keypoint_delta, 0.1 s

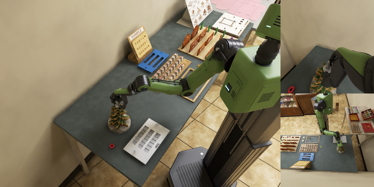R -122 983 753, -24 91 -35, -82 0 57, 14, tips 18 25 106, 18 64 108, 6 44 68, -10 41 61. Base. Camera 1159, 1 76 65, 100 -1 0

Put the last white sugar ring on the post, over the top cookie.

R501489502503500498496500503t499497500i500503500m500500500 B500500500
